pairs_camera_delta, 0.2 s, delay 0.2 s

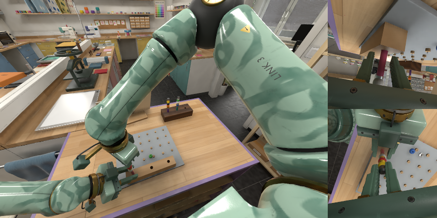R -131 185 381, -1 76 65, -85 -35 40, 13. L -129 261 449, 67 13 73, -57 -53 62, 30. Base. Head -25 41. Camera 552, 0 -76 -65

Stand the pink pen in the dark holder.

R: position x=+0 y=-8 z=-8 rotation rx=+0.0 ry=+0.0 rz=-0.1 grip=-13 | L: position x=-35 y=-7 z=-31 rotation rx=+0.1 ry=+0.0 rz=+0.0 | base forward=+0 left=+0 turn_left=+0.0
